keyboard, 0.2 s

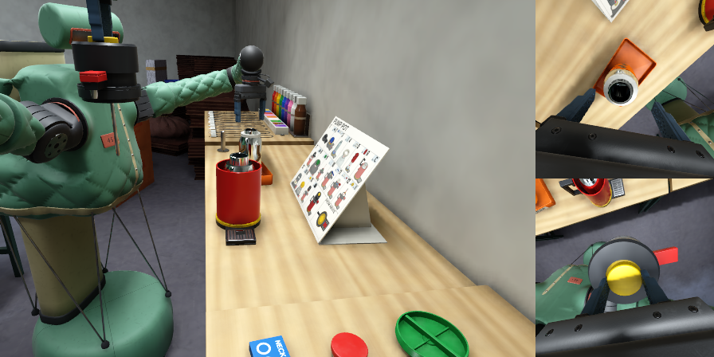R -347 -19 754, 0 100 0, 14 0 -99, 54. L -56 231 1234, 0 100 -1, -78 0 -63, 98. Base. Camera 467, 2 36 93, 100 -4 0

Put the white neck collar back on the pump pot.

R> x10 L> f1 w7
